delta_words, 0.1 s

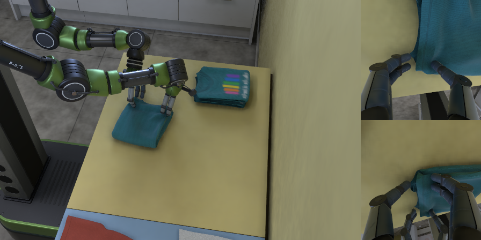R -43 1205 1052, -22 97 -11, -27 -16 -95, 41, tips 0 -30 145, 12 29 146, -12 28 146. L -168 1206 1093, 1 99 -12, -30 -11 -95, 41, tips 0 30 146, 12 -28 147, -12 -28 147. Base. Camera 1994, 0 77 63, 100 0 0

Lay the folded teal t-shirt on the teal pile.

R left 1 down 6 near 1 tipaway 0 open 1t500499500i500501500m500500500 L down 7 open 1t500500500i500500500m500500500 B500500500
